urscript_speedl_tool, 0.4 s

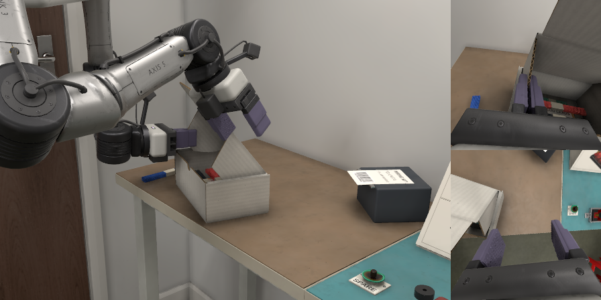R 31 268 907, 51 85 15, 70 -30 -65, 76. L -79 364 1148, 91 6 41, 41 -5 -91, 2. Base. Camera 480, 0 32 95, 100 0 0

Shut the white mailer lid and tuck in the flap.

speedl(in_tool([0.038, 0.026, -0.003, 0.22, -0.25, -0.61]), a=5) # right
rq_move(50) # right
speedl(in_tool([0.000, 0.000, 0.000, 0.00, 0.00, 0.00]), a=5) # left
rq_move(255) # left
set_base([0.000, 0.000, 0.000])
